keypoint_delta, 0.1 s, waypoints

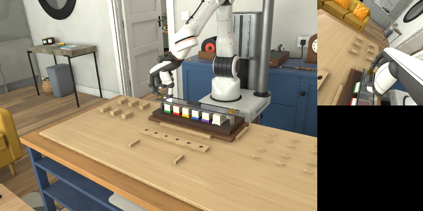R -17 419 1131, -1 100 -1, -63 0 77, 9, tips 25 45 155, 26 85 156, 9 64 89, -15 61 79, -31 60 72. Base. Camera 1358, -3 37 93, 100 7 0

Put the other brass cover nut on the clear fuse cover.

R499500498491500507518500502t501507498i501494498m500500501r500500500l501500500 B500500500
